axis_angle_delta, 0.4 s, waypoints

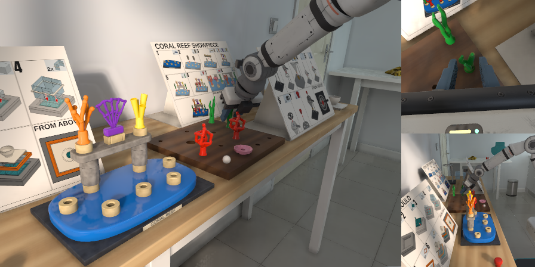R 647 -244 905, 55 -29 -78, -47 -88 0, 35. Base. Camera 164 491 1161, 60 -73 -34, -77 -64 4

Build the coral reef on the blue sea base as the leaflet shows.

position: 0.0 0.0 0.0; gripper: 0.0
base: 0.0 0.0 0.0
